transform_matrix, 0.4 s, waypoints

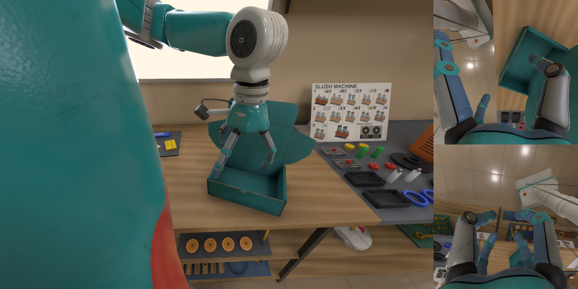R 361 -253 1087, 0 0 -100, -42 91 0, 46, tips 0 -29 123, 29 0 123, 0 30 123, -30 0 123. L 303 268 1028, 0 -1 -100, -32 95 -1, 95, tips 0 56 123, 96 0 108, 0 -53 123, -96 0 108. Base. Head 60 35. Camera 120 76 1240, 41 70 -58, 86 -51 0
right matrix: -0.908 -0.419 -0.004 0.361 -0.419 0.908 -0.003 -0.253 0.005 -0.001 -1.000 1.087; gripper: 0.046; thumb: 0.000 -0.029 0.123; index: 0.029 0.000 0.123; middle: 0.000 0.030 0.123; ring: -0.030 0.000 0.123
left matrix: -0.946 -0.325 0.003 0.303 -0.325 0.946 -0.014 0.268 0.001 -0.014 -1.000 1.028; gripper: 0.095; thumb: 0.000 0.056 0.123; index: 0.096 0.000 0.108; middle: 0.000 -0.053 0.123; ring: -0.096 0.000 0.108
base: 0.000 0.000 0.000
head: 1.039 0.619

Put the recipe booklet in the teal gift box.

right index: 0.030 0.000 0.123
left matrix: -0.710 -0.704 0.009 0.253 -0.704 0.710 -0.008 0.374 0.000 -0.012 -1.000 0.979; gripper: 0.091; thumb: 0.000 0.052 0.123; index: 0.097 0.000 0.108; ring: -0.097 0.000 0.108
base: 0.000 0.000 0.001
head: 1.038 0.619
